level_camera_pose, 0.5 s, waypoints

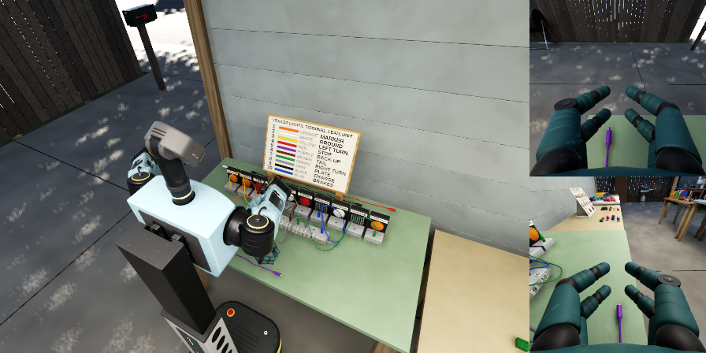R -50 1019 647, 83 31 -47, -50 0 -87, 19, tips 19 -18 131, 19 17 131, -19 18 131, -19 -18 131. L -603 1020 986, -82 32 47, 50 0 87, 19, tips 19 18 131, 19 -18 131, -19 -17 131, -19 18 131. Base. Camera 1154, -6 66 75, 100 9 0
R487755412583531453450500413019t500500500i500500500m500500500r500500500 L349755497418532547550500587019t500500500i500500500m500500500r500500500 B500500500

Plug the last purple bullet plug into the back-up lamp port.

R488782411583531453451500413019i500500499 L347782492417532546549500587019m500499500
